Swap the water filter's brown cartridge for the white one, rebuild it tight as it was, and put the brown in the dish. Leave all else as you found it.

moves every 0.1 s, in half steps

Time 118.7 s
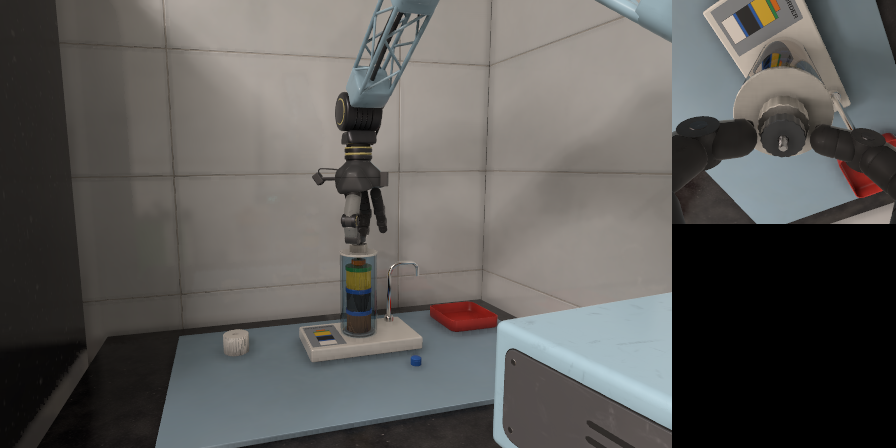C508 R512545490500600500529500596036t500469658i530625657m500528660r470625657e545420395

R500500500500600500500
R502500501501600498500
R500500500501598498500
R498500499500598500500
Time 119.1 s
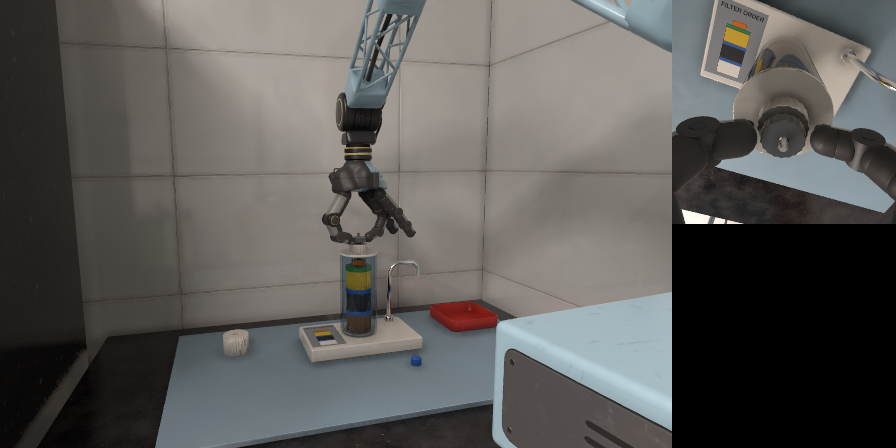C508 R512545490500600500588500547036t500469658i530625657m500528660r470625657e538421392

R500500500500598500500
R502500501500598500500
R500502500501598498500
R501500498501600498500
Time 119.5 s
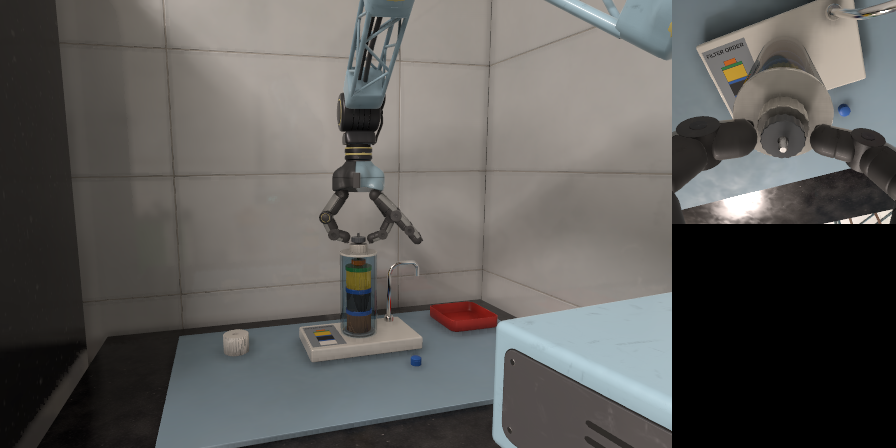C508 R512545490500600500598500480036t500469658i530625657m500528660r470625657e530423389

R500500500500600500500
R500500500500598500500
R500500500500598500500
R500500500501598498500
